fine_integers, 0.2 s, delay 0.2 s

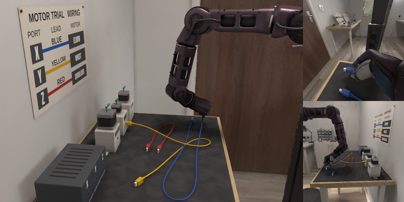R -68 -490 59, -66 -18 -73, -26 96 0, 0, tips 12 31 104, 14 49 105, 6 37 55, -8 33 49, -17 32 45. Base. Camera 1001 -164 497, -83 -44 -34, -47 88 1
-6800,-48956,5935,3175,-23764,1303,0,1156,3129,10391,1375,4944,10507,561,3664,5450,-812,3346,4910,-1722,3196,4547,0,0,0

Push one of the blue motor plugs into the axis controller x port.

-6785,-48957,7429,3158,-23757,1251,0,1617,5623,9197,1825,2376,9203,553,3662,5478,-825,3362,4857,-1669,3189,4573,7,-21,2
